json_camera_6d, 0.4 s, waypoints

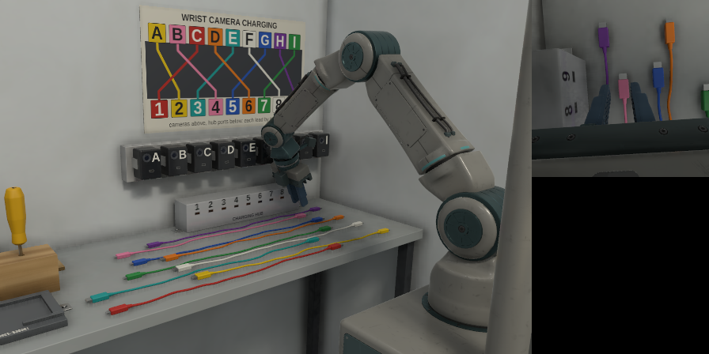R 95 64 1351, 28 82 51, 62 24 -74, 25. Camera 401, 2 -98 -21
{"arm": {"position": [0.095, 0.064, 1.351], "rotation": [0.729, -0.525, 0.439, 0.623, 0.244, -0.743], "gripper": 0.025}}

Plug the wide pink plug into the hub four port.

{"arm": {"position": [0.094, 0.099, 1.356], "rotation": [0.722, -0.524, 0.452, 0.624, 0.211, -0.753], "gripper": 0.021}}
